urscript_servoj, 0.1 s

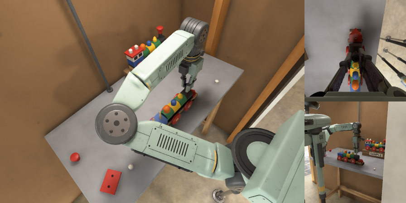R joints -36 109 69 121 63 97 0, 549 -182 137, 0 0 -100, -100 -1 0, 17. Torso joints 613. Base. Camera 303 227 667, 46 -38 -81, -72 -69 -9
servoj([-0.6316, 1.9053, 1.2017, 2.1039, 1.0915, 1.7005, -0.0030])
rq_move(218)
set_torso([0.613])
set_base([0.000, 0.000, 0.0000])

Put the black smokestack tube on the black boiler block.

servoj([-0.6356, 1.8867, 1.2300, 2.1294, 1.1203, 1.6768, -0.0088])
rq_move(236)
set_base([0.000, 0.000, 0.0001])
